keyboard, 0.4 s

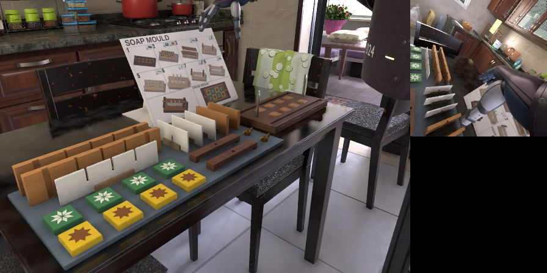R 39 104 896, -22 97 -11, -98 -22 3, 81, tips 13 -10 103, 18 89 104, 3 90 105, -11 90 102, -24 88 86. Base. Camera 1166, 0 42 91, 100 1 0

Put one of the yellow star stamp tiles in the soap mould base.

> a64 f24 s42 k7 e1 j14
